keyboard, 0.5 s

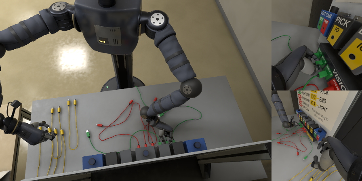R -386 810 163, 32 88 34, 72 0 -69, 14, tips 17 26 106, 18 68 107, 6 43 74, -10 40 66, -22 40 59. L 190 1051 137, 11 61 -79, -99 0 -14, 2, tips 12 -35 123, 16 -59 126, 7 -45 63, -10 -43 56, -22 -41 51. Base. Camera 1108, 1 91 41, 100 -1 0

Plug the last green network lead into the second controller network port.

R> d1 L> d3 f2 w14 x2 B 0 0 -0.1
